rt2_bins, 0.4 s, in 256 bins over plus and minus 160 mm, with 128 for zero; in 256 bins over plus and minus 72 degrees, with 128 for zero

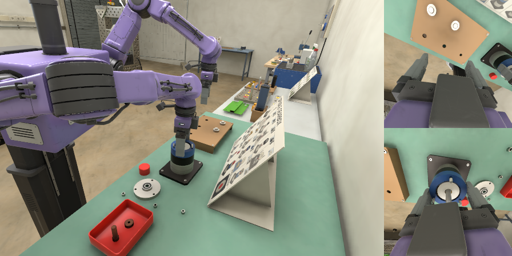R 453 27 107, -1 0 -100, 1 -100 0, 85. L 491 310 197, 0 0 -100, 0 -100 0, 94. Base. Camera 562 -557 488, -12 88 -46, 98 17 7

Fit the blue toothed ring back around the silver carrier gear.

0 128 128 126 128 127 128 0 128 128 128 128 128 128 0 128 128 128
